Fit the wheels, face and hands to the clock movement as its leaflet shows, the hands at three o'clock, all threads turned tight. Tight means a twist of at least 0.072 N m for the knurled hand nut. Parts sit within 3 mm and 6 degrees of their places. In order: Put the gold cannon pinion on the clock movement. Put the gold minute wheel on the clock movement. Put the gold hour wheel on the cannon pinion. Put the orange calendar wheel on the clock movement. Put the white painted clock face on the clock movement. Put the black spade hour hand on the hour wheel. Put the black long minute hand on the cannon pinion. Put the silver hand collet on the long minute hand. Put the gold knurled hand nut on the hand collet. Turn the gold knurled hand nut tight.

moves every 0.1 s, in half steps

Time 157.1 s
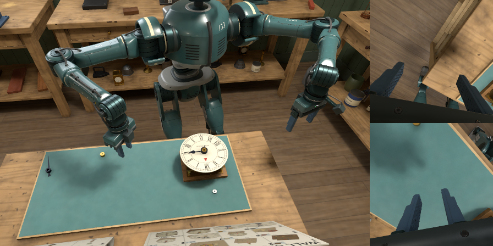C547 R447680379500600500547500588035e395622433 L609666400500600500412500453090e634609471

R387510494501526502500
R388510493501526502500
R389512490500526500500
R389514490500526500500e488508538 Le500498500
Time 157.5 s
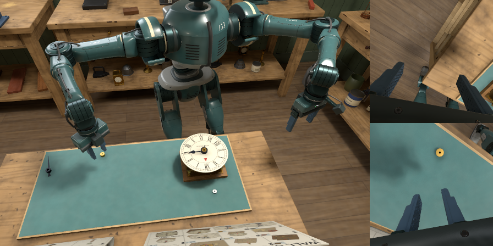C547 R423682378501600501563499578035e390622444 L609666400500600500412500453090e634609471

R390514492499526503500e492510532
R390514492499526503500
R388518493500526500500
R390522492500526500500
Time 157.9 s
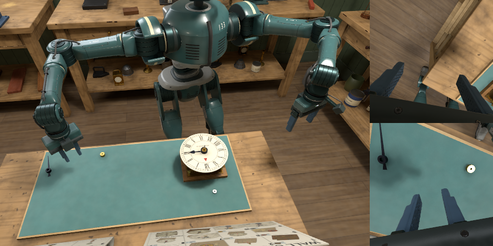C547 R400686376501600501577499564035e389623450 L609666400500600500412500453090e634609471

R392524491499526503500
R398528491499526503500
R407534491500524500500
R428538494500520500500
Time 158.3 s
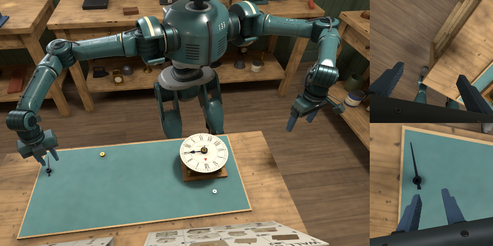C547 R378692375501600501587499549035e389623447 L609666400500600500412500453090e634609471

R455536495499514503500
R480522498499508503500
hold
hold
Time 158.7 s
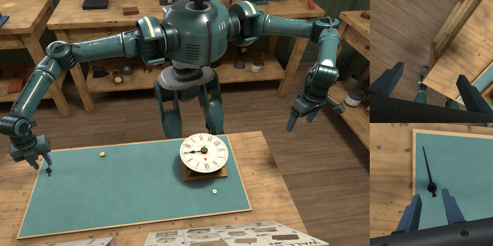C547 R372697374500600500591500542035e390623444 L609666400500600500412500453090e634609470

hold
R503516501
R503532501500498500493
R503540501
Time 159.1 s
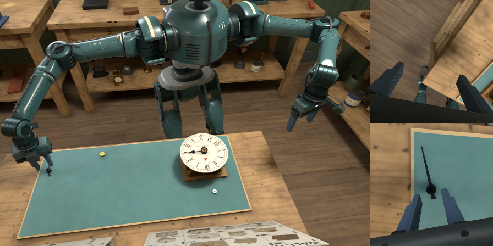C547 R372700374500600500590500543030e390623443 L609666400500600500412500453090e634609470

R500540500
R500532500
R500520500
R500510500
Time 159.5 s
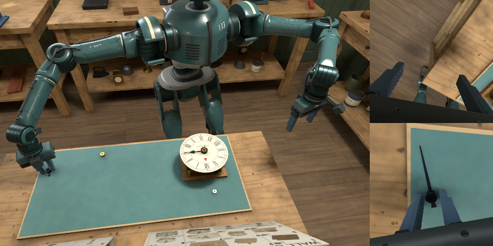C547 R372707374500600501590500543028e391623440 L609666400500600500412500453090e634609470

hold
R500500500
R500498500498500501472
hold
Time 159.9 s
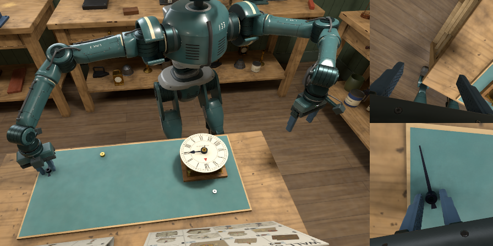C547 R372707374500600500590500543028e391623441 L609666400500600500412500453090e634609470

R500500500
hold
hold
hold
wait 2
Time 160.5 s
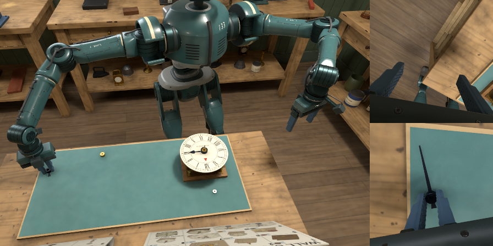C547 R372707374500600500590500543018e391623441 L609666400500600500412500453090e634609470

R520482502502486499500
R545464503502472499500e491502530
R573456504500456500500e490506539
R594458506500446500500
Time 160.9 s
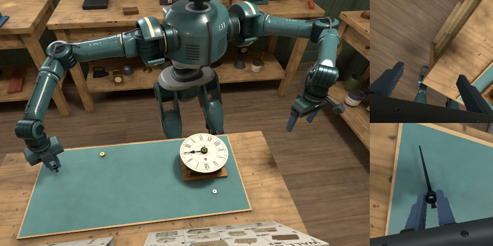C547 R381701375500600500581500559018e389624446 L609666400500600500412500453090e634609470

R605464508502442499500
R608468509501440497500
R610470508501440497500
R608472509502440499500
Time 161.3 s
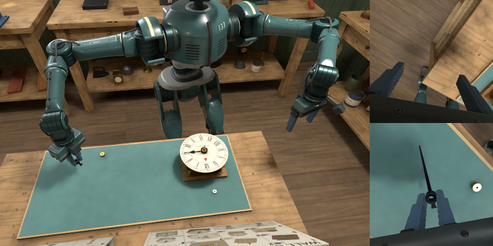C547 R403694376500600500548500588018e389623448 L609666400500600500412500453090e634609470

R612474507502440499500
R610474508501440497500
R610474508501440497500
R609474506499442498500
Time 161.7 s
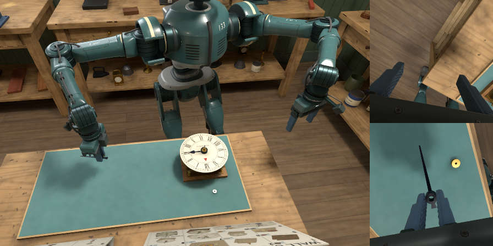C547 R429687378500600500500500600018e390622443 L609666400500600500412500453090e634609470

R609476506500442500500
R610478508502440499500
R610478508502442499500
R610478508501442497500e537490432
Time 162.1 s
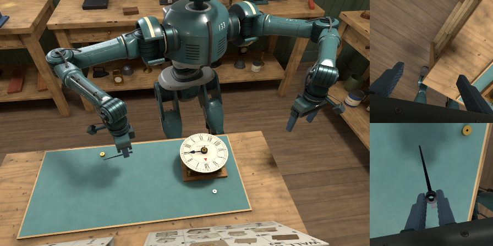C547 R453683380500600500458499591018e396622430 L609666400500600500412500453090e634609470

R610478508499442498500e545484431 Le500498500
R610478508499440498500
R612478507500440500500
R612480507502440499500
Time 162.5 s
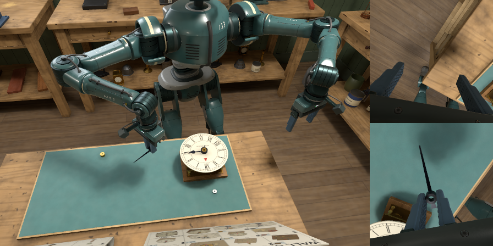C547 R476678381500600500423499564018e407619415 L609666400500600500412500453090e634609470

R610482508501442497500e576480433
R610482508499442498500e580482438
R612482507499442498500e588486441
R611486510500442500500e595488447
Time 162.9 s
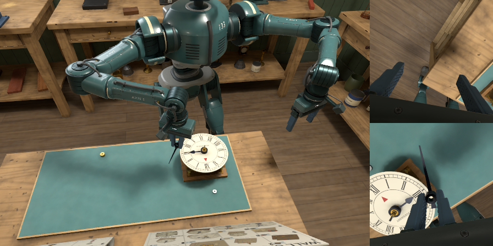C547 R500674383500600501403500525018e424615401 L609665400500600500412500453090e634608470

R608488509500442500500e596488455
R601490507499446498500e592492465
R582496504501456497500
R559502506501468497500
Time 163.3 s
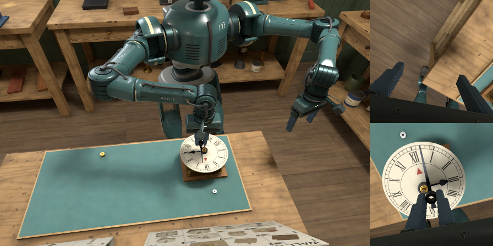C547 R519673384500600501401500489018e444614393 L609666400500600500412500453090e634609470

R531504502499484498500
hold
R500500500500500500500
hold
R500502500
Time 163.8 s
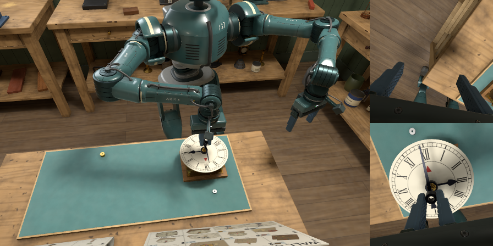C547 R522673385500600501401500484018e447614392 L609666400500600500412500453090e634609470

R498506501
R496514502500498500500
R496522502
R498528501
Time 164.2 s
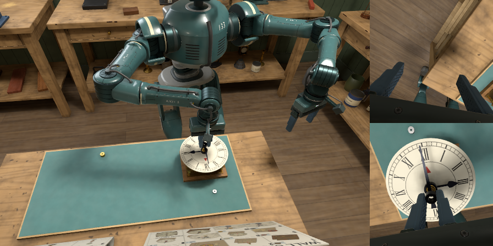C547 R521677385500600501401500484018e447615392 L609666400500600500412500453090e634609470

R500526500
R500520500
R500514500
R500514500
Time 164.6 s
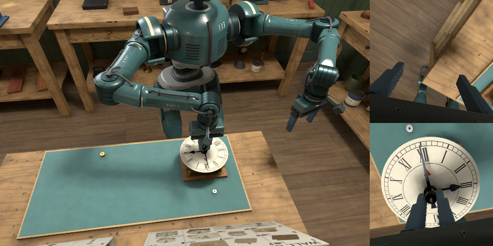C547 R521681385500600501401500484018e447618392 L609666400500600500412500453090e634609470

hold
hold
hold
R500500500500500500510
hold
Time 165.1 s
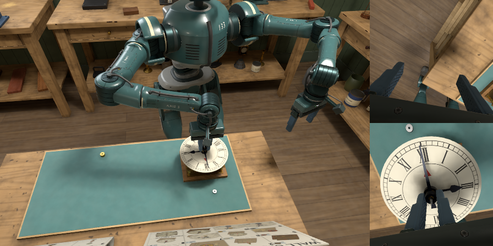C547 R521682385500600501401500484022e447618392 L609666400500600500412500453090e634609470

hold
hold
R500500500
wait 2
R503480488
R508464473503498501503
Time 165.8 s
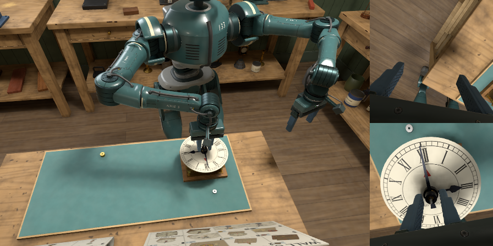C547 R522680384500600501401500484028e447618392 L609666400500600500412500453090e634609470

R517466447504496500500
R525482426505496502500e541492494
R530502416505496502500e553502493
R530520416504494500500e562508493
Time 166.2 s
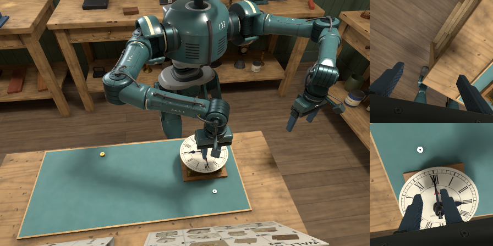C547 R526676370499600504402500481031e456616390 L609665400500600500412500453090e634608470

R525542424504494500500e563522495
R521556432504494500500
R515570453503494501500
R511580469503496501500
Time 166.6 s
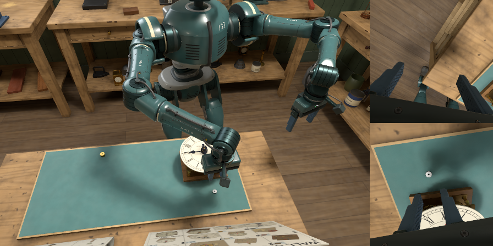C547 R531687356498600508403500477031e468623390 L609666400500600500412500453090e634609471

R505570487503496501500
R500552496
R500528500500498500500
hold
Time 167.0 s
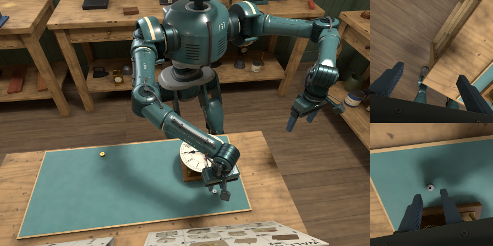C547 R531698354497599510403500475031e472629391 L609666400500600500412500453090e634609470

hold
hold
R501514502
R503528503500500500494
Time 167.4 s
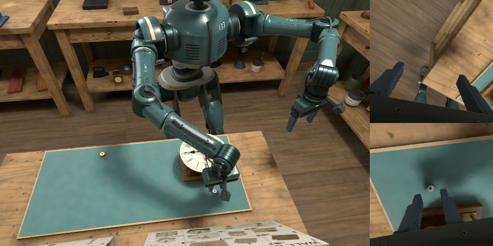C547 R531699354497599510403500474031e473630391 L609666400500600500412500453090e634609470

R502538504
R501538502
R499530503
R499518503
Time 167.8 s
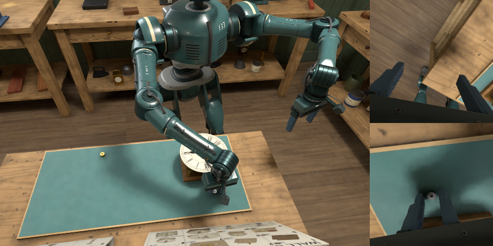C547 R532706355497599510403500474025e474634391 L609666400500600500412500453090e634609470

R498508501
hold
R500502500500500500475
hold
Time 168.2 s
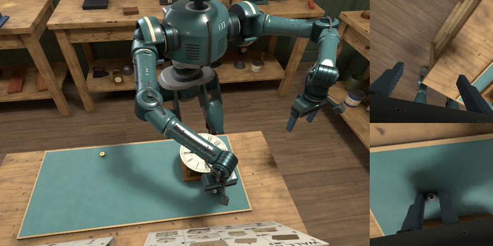C547 R532707355498599510403500474021e474634391 L609666400500600500412500453090e634609470

hold
hold
hold
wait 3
R499474498e498480496
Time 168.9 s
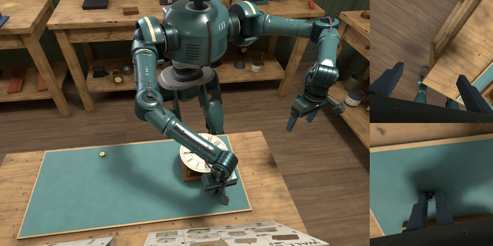C547 R532707355498599510403500474015e474634391 L609666400500600500412500453090e634609470

R500444496e493464494
R499416503e483454492
R495406515e475450493
R489404531
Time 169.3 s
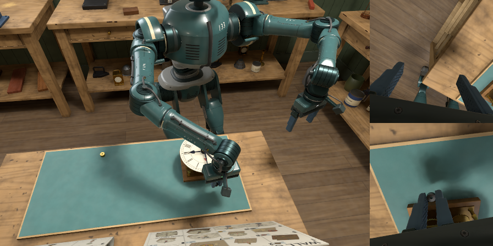C547 R531692356497599510403500474015e470625390 L609665400500600500412500453090e634608470

R483412548
R477430564501500502500
R474440576
R471456586e446470506
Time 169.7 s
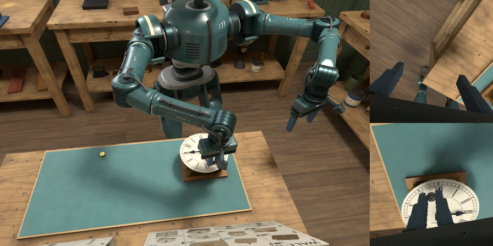C547 R527676369497600509403500474015e458617390 L609666400500600500412500453090e634608470

R471472586
R476494571
R482508551
R491510525
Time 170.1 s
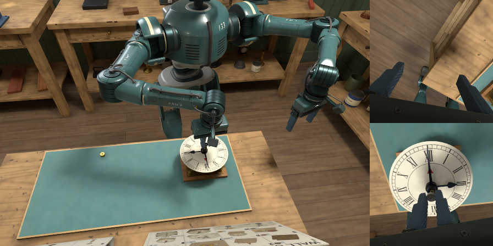C547 R522673384497600509403500474015e450615391 L609665400500600500412500453090e634609471

hold
R501502502
hold
hold
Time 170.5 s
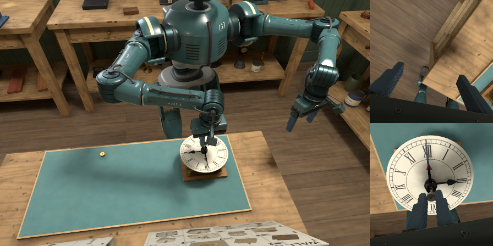C547 R522674385497599510403500474015e449615391 L609666400500600500412500453090e634609470

R500506500
R500512500
R500516500
R500516500
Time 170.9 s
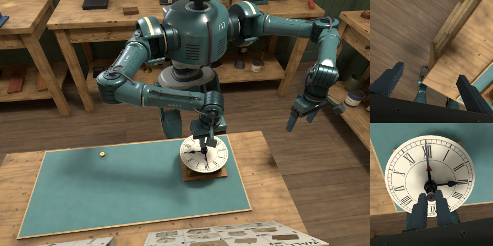C547 R522676385497599510403499474015e450616391 L609666400500600500412500453090e634609470

R500518500
R500518500
R500512500
hold
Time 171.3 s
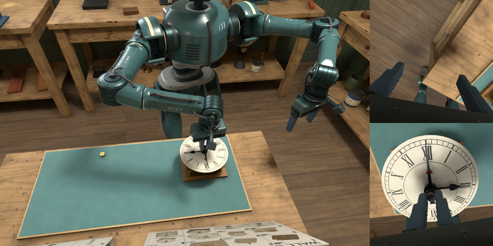C547 R522679385497599510403500474015e450618391 L609666400500600500412500453090e634609470

hold
R500502500500500500510
hold
hold
